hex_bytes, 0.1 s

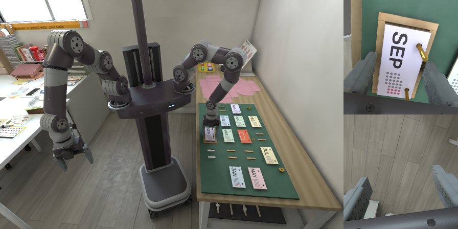R -426 587 476, 0 100 0, 94 0 33, 94. L 203 779 847, 1 100 1, 99 -1 -10, 72. Base. Camera 1621, -3 59 80, 100 5 0

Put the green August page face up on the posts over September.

80080080080080080000080880F7538008008003B1800800800
